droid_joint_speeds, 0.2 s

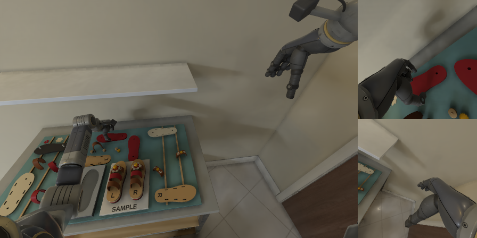R joints 47 99 -37 90 72 -115 34, 483 -256 481, 0 0 -100, 100 0 0, 96, tips 15 -12 123, 21 106 124, 4 106 125, -13 107 122, -28 104 102. L joints 41 47 -32 54 27 -59 -7, 635 430 45, -1 0 -100, -99 -17 1, 43, tips 15 -7 119, 15 -86 120, 6 -43 74, -10 -40 66, -21 -39 59. Torso joints 602. Base. Camera 117 4 669, 73 4 -68, 5 -100 0

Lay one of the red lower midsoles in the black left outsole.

[0.00, 0.00, 0.00, 0.00, 0.00, 0.00, 0.00, 0.00, 0.000, 0.000, 0.000, 0.000, 0.000, 0.000, 0.000, 0.000, 0.000, 0.000, 0.000, 0.000, 0.000, 0.000, 0.000, -0.02, -0.03, 0.00, -0.09, 0.00, 0.11, -0.03, 0.56, 0.000, 0.000, 0.000, 0.000, 0.000, 0.000, 0.000, 0.000, 0.000, 0.000, 0.000, 0.000, 0.000, 0.000, 0.000, 0.000, 0.000, 0.000, 0.00]
